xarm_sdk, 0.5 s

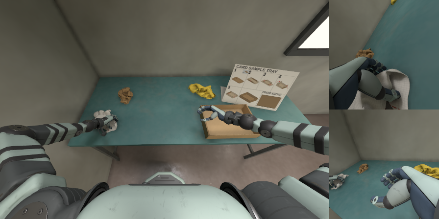R 439 -192 1043, -9 86 -50, 99 10 -1, 40, tips 13 13 104, 18 65 105, 3 66 105, -11 66 102. L 508 373 818, 11 -5 -99, -90 41 -12, 58, tips 13 -4 105, 17 -74 105, 3 -75 105, -11 -75 102. Base. Head 0 55. Camera 126 0 1547, 57 0 -82, 0 -100 0
right.set_servo_cartesian([438.7, -192.5, 1043.2, -179.3, -60.2, 95.3])
right.set_gripper_position(423)
right.move_thumb(12.8, 12.9, 104.1)
right.move_index(17.7, 65.2, 105.0)
right.move_middle(3.4, 66.1, 105.3)
right.move_ring(-10.7, 66.0, 101.9)
left.set_servo_cartesian([508.0, 373.1, 818.0, -173.3, -0.2, -114.6])
left.set_gripper_position(614)
left.move_thumb(12.7, -3.8, 104.9)
left.move_index(17.4, -74.5, 105.2)
left.move_middle(3.0, -74.7, 105.4)
left.move_ring(-10.9, -75.3, 102.0)
base.move(0.0, 0.0, 0.0)
head.move(0.0, 54.9)

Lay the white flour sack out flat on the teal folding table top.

right.set_servo_cartesian([438.9, -192.5, 1043.1, -179.3, -60.2, 95.3])
right.set_gripper_position(424)
right.move_thumb(12.8, 13.0, 104.4)
right.move_index(17.6, 65.3, 105.0)
right.move_middle(3.4, 66.2, 105.3)
right.move_ring(-10.7, 65.9, 101.9)
left.set_servo_cartesian([508.1, 373.2, 817.9, -173.3, -0.2, -114.6])
left.set_gripper_position(483)
left.move_thumb(12.8, -8.5, 104.9)
left.move_index(17.3, -65.4, 105.2)
left.move_middle(3.1, -65.8, 105.4)
left.move_ring(-10.9, -66.3, 102.0)
base.move(0.0, -0.1, 0.0)
